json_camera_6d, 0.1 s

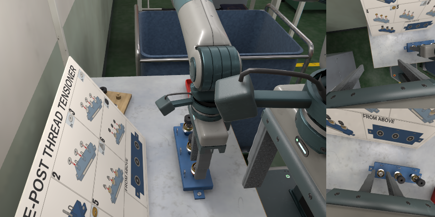R 79 128 614, -2 75 66, -10 -66 74, 40. L 128 142 313, -2 75 66, -10 -66 75, 128. Base. Camera 555, 2 -75 -66
{"right": {"position": [0.079, 0.128, 0.614], "rotation": [-0.995, 0.049, -0.091, -0.101, -0.661, 0.744], "gripper": 0.040}, "left": {"position": [0.128, 0.142, 0.313], "rotation": [-0.994, 0.052, -0.094, -0.105, -0.657, 0.747], "gripper": 0.128}, "base": [0.000, 0.000, 0.000]}

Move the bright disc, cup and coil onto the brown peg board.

{"right": {"position": [0.079, 0.135, 0.619], "rotation": [-0.995, 0.048, -0.092, -0.101, -0.660, 0.744], "gripper": 0.040}, "left": {"position": [0.129, 0.142, 0.313], "rotation": [-0.994, 0.051, -0.095, -0.105, -0.657, 0.747], "gripper": 0.128}, "base": [0.000, 0.000, 0.000]}
